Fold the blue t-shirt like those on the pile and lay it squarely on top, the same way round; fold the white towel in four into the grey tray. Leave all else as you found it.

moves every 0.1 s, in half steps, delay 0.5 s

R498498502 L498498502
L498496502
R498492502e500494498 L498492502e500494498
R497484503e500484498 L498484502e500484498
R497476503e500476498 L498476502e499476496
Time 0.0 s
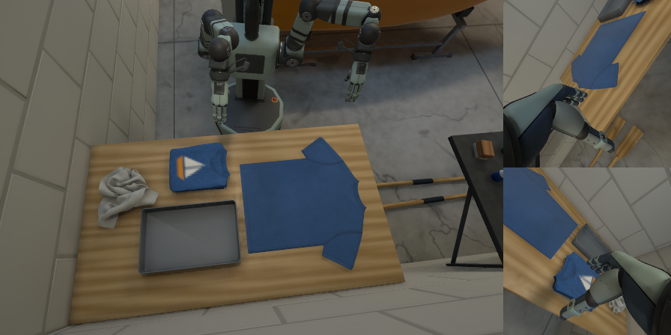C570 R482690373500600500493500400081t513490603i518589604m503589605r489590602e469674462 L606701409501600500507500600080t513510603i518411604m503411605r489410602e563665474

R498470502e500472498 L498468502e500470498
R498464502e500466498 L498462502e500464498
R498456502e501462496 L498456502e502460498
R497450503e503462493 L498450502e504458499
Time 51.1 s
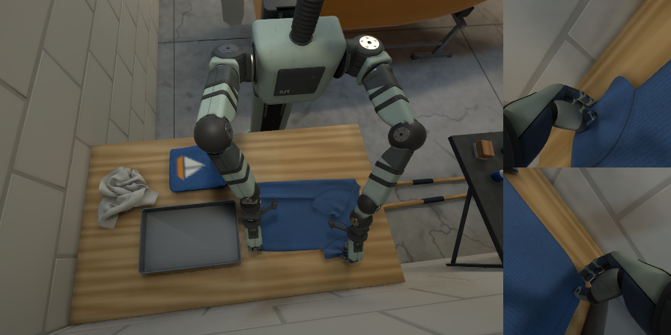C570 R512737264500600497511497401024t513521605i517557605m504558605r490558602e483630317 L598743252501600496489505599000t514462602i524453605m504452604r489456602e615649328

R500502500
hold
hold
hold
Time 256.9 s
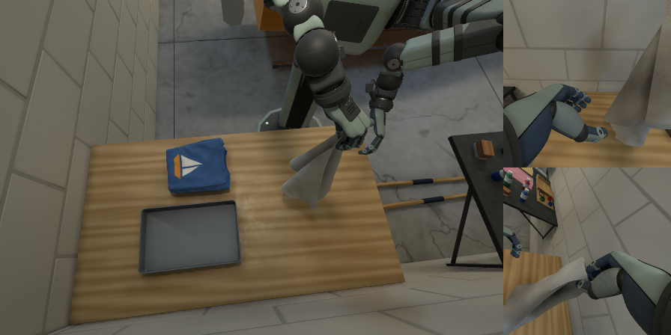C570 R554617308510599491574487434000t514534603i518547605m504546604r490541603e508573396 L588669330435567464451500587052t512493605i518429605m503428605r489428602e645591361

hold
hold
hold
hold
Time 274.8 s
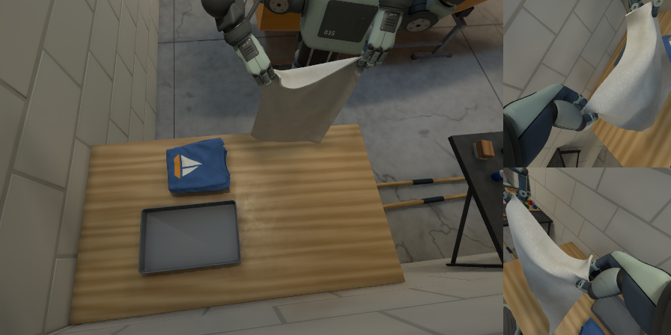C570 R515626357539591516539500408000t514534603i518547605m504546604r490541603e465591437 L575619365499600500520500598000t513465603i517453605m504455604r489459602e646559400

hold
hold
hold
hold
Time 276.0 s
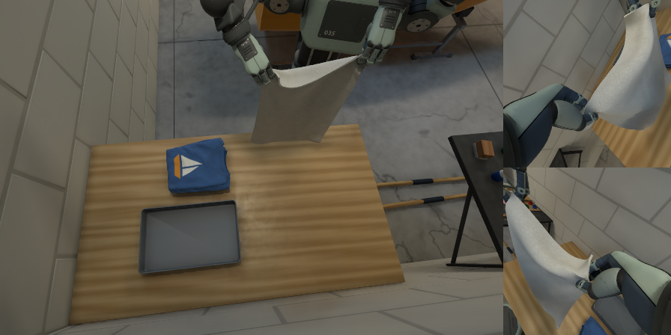C570 R515626357539591516539500408000t514534603i518547605m504546604r490541603e465592437 L576619365500600500521500598000t513465603i517453605m504455604r489459602e645559400

hold
hold
hold
B500499502
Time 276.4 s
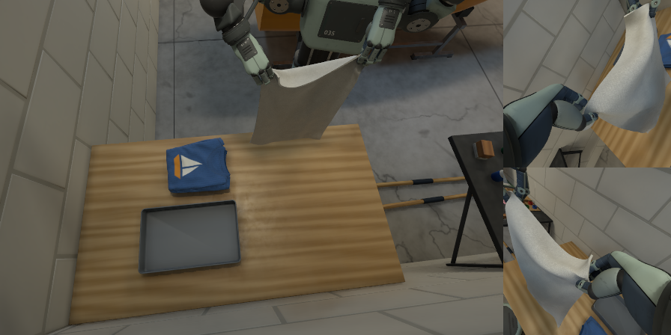C570 R515626357539591516539500408000t514534603i518547605m504546604r490541603e465592437 L575619366500600500521500598000t513465603i517453605m504455604r489459602e645559400

B499495507
B497489514
B496484521
B495479528
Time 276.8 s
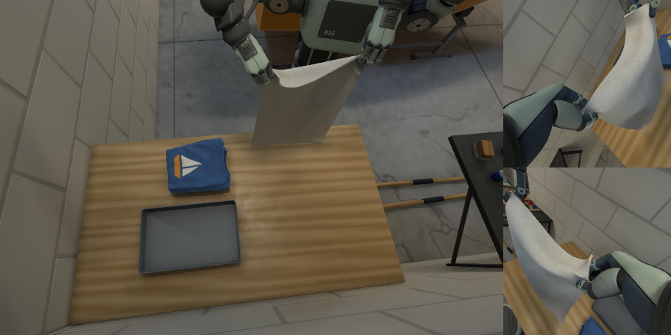C570 R515626357539591516539500408000t514534603i518547605m504546604r490541603e465592437 L575619366500600500521500598000t513465603i517453605m504455604r489459602e645559400

B494473535
B493468542
B493464548
B493460554
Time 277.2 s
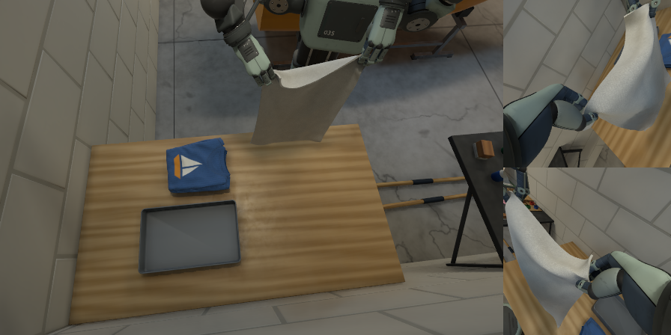C570 R516626356538591517541500409000t514534603i518547605m504546604r490541603e463592436 L576619366500600500519500598000t513465603i517453605m504455604r489459602e644559402

B492455559
B491451564
B490448569
B490445573
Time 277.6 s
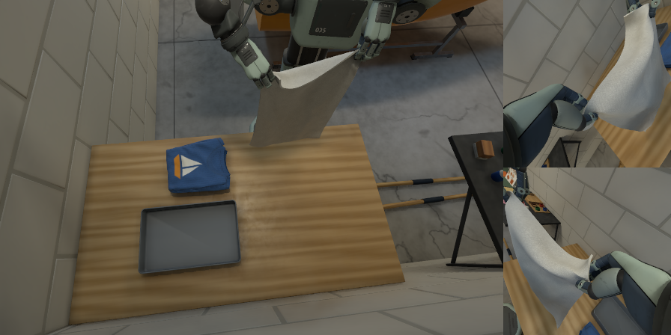C570 R515626355537591520548500412000t514534603i518547605m504546604r490541603e454592428 L574619369500600500511500599000t513465603i517453605m504455604r489459602e638559413

B490442577
B490439580
B489438582
B489437583
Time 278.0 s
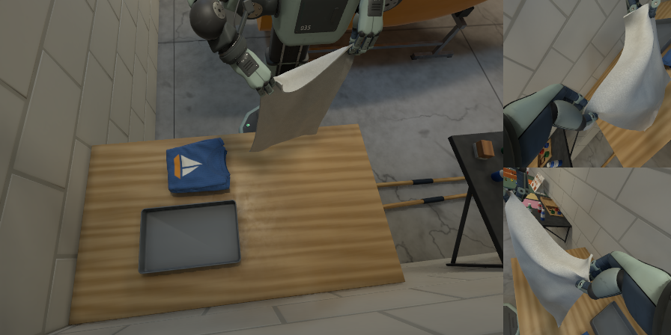C570 R514626349532591527564500423000t514534603i518547605m504546604r490541603e442592411 L570619375500600500492500600000t513465603i517453605m504455604r489459602e626559428

B489435586
B490435586
B490436585
B489436585
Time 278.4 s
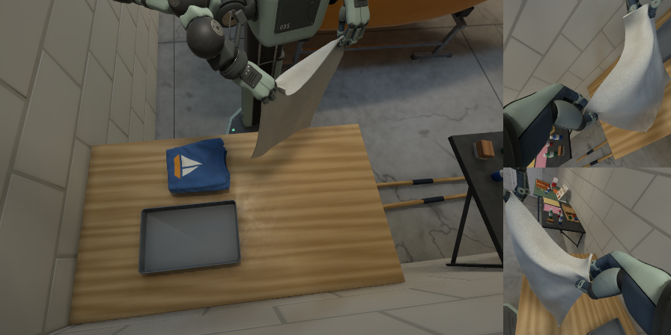C570 R515626343525591533580500440000t514534603i518547605m504545604r490541603e431592387 L563619381500600500470500595000t513465603i517453605m504454605r489459602e606559445

B489437584
B489437583
B490439580
B490442577
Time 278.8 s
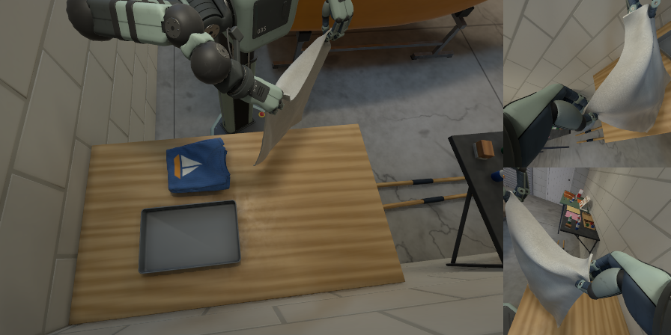C570 R517626337516591539592500462000t514534603i518547605m504545604r490541603e425592358 L554619385500600500447500585000t512465603i517453605m504454605r489459602e580559458

B490445573
B491448569
B491451565
B492455559
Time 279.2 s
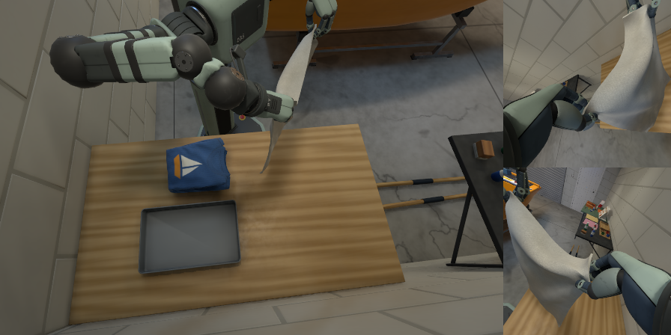C570 R521626331506591542599500486000t514534603i518547605m504545604r490541603e426592329 L545619387500600500428500569000t512465603i517453605m504454605r489459602e551559464

B492460553
B493464548
B493469542
B494473536
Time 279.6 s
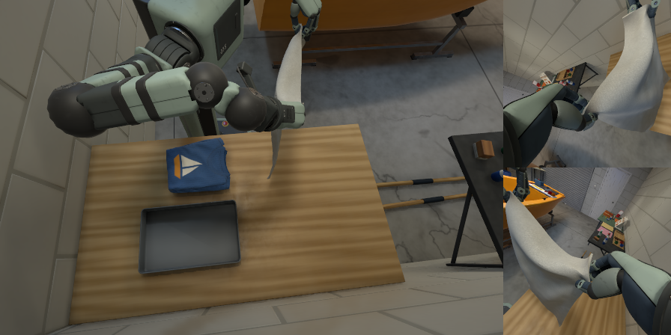C570 R525626327497591542600500508000t515534603i518547605m504545604r490541603e433592304 L536619386500600500414500551000t512465603i517453605m504454605r489459602e526559464

B495478529
B496483522
B497489515
B499495508
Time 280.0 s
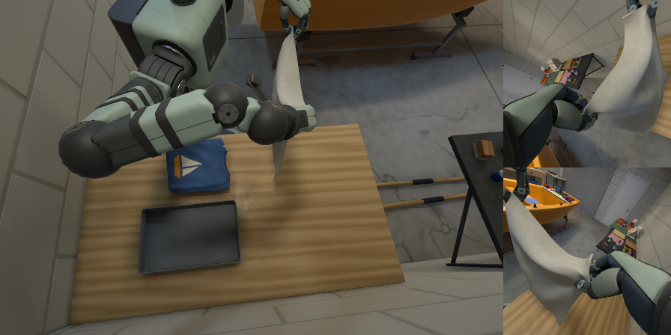C570 R529626324490591541597500524000t515534603i518547605m504545604r490541603e442592287 L530619385500600500407500537000t512465603i517453605m504454605r489459602e507559460

hold
hold
hold
hold
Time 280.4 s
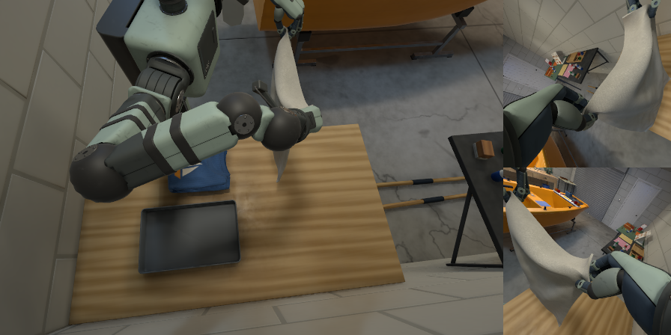C570 R531626323486591540595500533000t515534603i518547605m504545603r490541603e448592278 L527619384500600500404500528000t512465603i517453605m504454605r489459602e497559456

hold
hold
hold
hold
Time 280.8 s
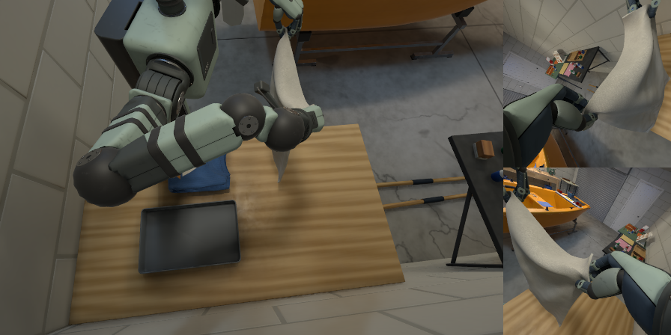C570 R532626324486591539594500534000t515534603i518547605m504545603r490541603e449592277 L527619384500600500404500527000t512465603i517453605m504454605r489459602e496559456

hold
hold
hold
hold
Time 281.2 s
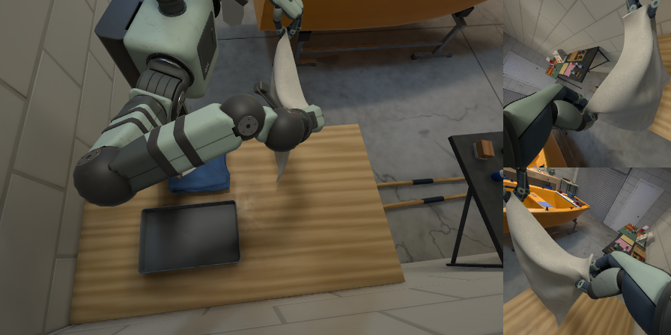C570 R532626323486591540594500534000t515534603i518547605m504545603r490541603e449592277 L526619384500600500404500527000t512465603i517453605m504454605r489459602e496559455

hold
hold
hold
hold
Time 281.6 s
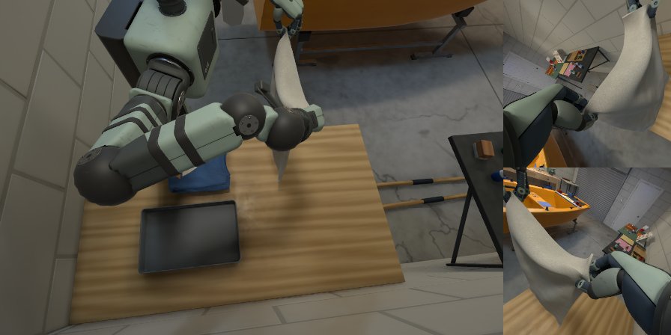C570 R532626323486591539594500534000t515534603i518547605m504545603r490541603e449592277 L527619384500600500404500527000t512465603i517453605m504454605r489459602e496559456

hold
hold
hold
hold
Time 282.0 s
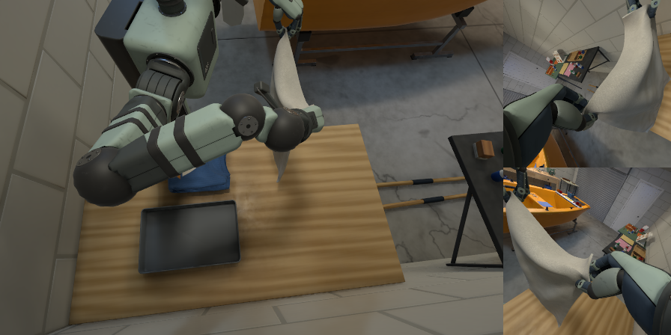C570 R532626323486591539594500534000t514534603i518547605m504545603r490541603e449592277 L527619384500600500404500527000t512465603i517453605m504454605r489459602e496559455

hold
hold
hold
hold
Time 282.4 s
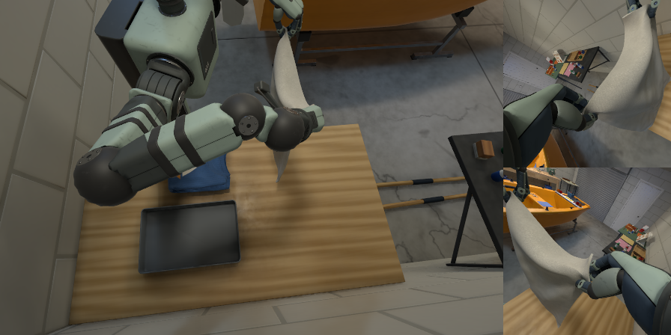C570 R532626323486591539594500534000t514534603i518547605m504545603r490541603e449592277 L527619384500600500404500527000t512465603i517453605m504454605r489459602e496559456

hold
hold
hold
hold
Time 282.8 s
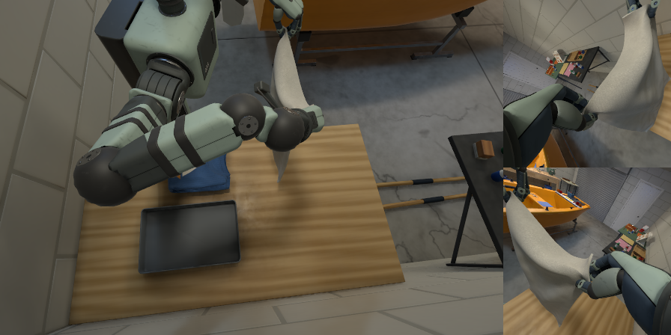C570 R532626323486591539594500534000t514534603i518547605m504545603r490541603e449592277 L527619384500600500404500527000t512465603i517453605m504454605r489459602e496559456

hold
Ri498489496
hold
hold
Rt501513495
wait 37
R504518499504502501500 L501516506
R509538496509502502500e514534482 L505532505500498500500
R513548493511502504500e520546479 L507540505
R514548491511504504500e516542482 L509540504500498500500
R513548493511504504500e513534487 L507540505500498500500
R513544495509502502500 L508536506
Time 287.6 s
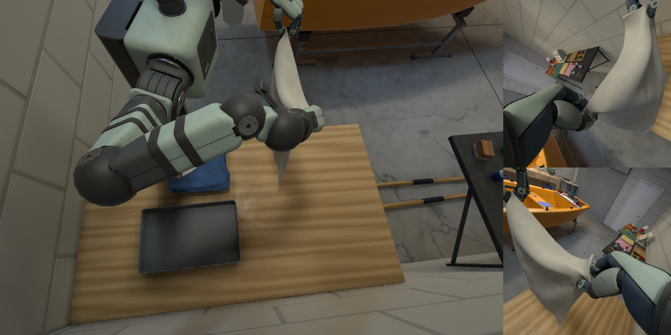C570 R532626323486591539594500534000t513535603i517547606m504545604r490541603e449592277 L527619384500600500404500527000t512465603i517453605m504454605r489459602e496559456

R521534501506502501500 L518528508500498500500
R532520505 L531518509
R539514508500500500500 L541514507500500502500
R539514508 L543514509
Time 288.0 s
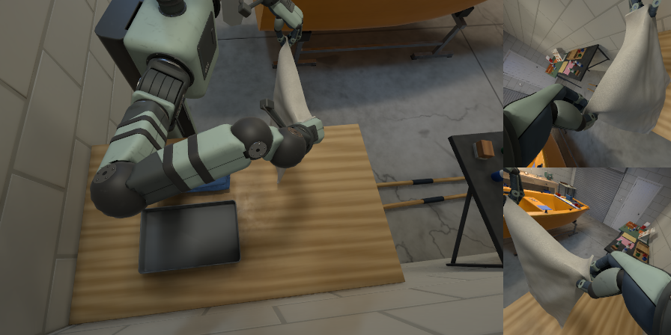C570 R535635322484587546595500532000t513535603i517547606m504545604r490541603e452600273 L529627385500600500403500526000t512465603i517453605m504454605r489459602e500560454

R539514508 L541514507498500502500
R537512508 L538514506
R535512508 L536514506500500502500
R534514507 L539514508
